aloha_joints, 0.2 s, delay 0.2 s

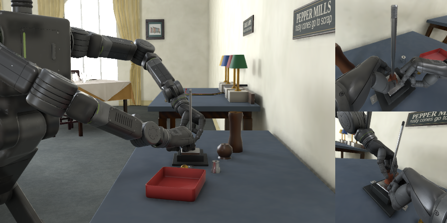R joints 67 -1 -108 62 -124 -9 -136, 453 249 47, -9 65 -75, 57 65 50, 0, tips 21 44 80, 17 50 125, 6 43 75, -10 41 66, -22 39 60. L joints 75 75 -106 107 50 -13 79, 464 289 77, 8 -57 -82, -99 -14 0, 6, tips 14 -32 124, 16 -61 124, 7 -45 63, -10 -43 56, -22 -41 51. Torso joints 297. Base. Camera 975 -861 355, -46 88 -14, 89 46 -1
[1.314, 1.305, -1.847, 1.862, 0.864, -0.231, 1.378, 0.06, 0.014, -0.032, 0.124, 0.016, -0.061, 0.124, 0.007, -0.045, 0.063, -0.010, -0.043, 0.056, -0.022, -0.041, 0.051, 1.177, -0.009, -1.890, 1.089, -2.160, -0.165, -2.372, 0.00, 0.021, 0.044, 0.080, 0.017, 0.050, 0.125, 0.006, 0.043, 0.075, -0.010, 0.041, 0.066, -0.022, 0.039, 0.060, 0.297, 0.000, 0.000, 0.000]

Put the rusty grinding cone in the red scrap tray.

[1.491, 1.371, -1.883, 1.950, 1.114, -0.340, 1.184, 0.00, 0.020, -0.062, 0.111, 0.021, -0.034, 0.112, 0.007, -0.045, 0.063, -0.010, -0.044, 0.056, -0.021, -0.041, 0.052, 1.176, -0.012, -1.896, 1.082, -2.160, -0.171, -2.369, 0.00, 0.021, 0.044, 0.081, 0.016, 0.051, 0.125, 0.006, 0.043, 0.075, -0.010, 0.041, 0.067, -0.022, 0.039, 0.059, 0.297, 0.000, 0.000, 0.000]
